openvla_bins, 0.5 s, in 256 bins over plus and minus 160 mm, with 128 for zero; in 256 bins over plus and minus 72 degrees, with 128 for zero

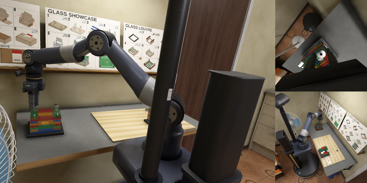R -490 62 883, -14 96 26, -6 -27 96, 36. Base. Camera 463, 14 -96 -26

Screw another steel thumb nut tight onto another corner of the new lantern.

128 128 128 133 93 119 83 128 128 128
